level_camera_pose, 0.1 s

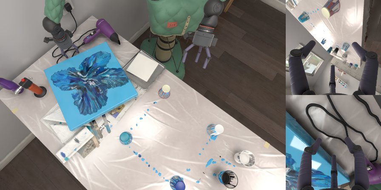R -430 872 584, -4 100 6, -50 -7 86, 70. L 259 695 402, -18 71 -68, 42 68 60, 100. Camera 926, 1 94 33, 100 -1 0
R392718396496600506450493586070 L565674350482571432542568560100

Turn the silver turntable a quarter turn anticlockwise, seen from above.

R391713398496600506450493586070 L565674351482571432542568560100
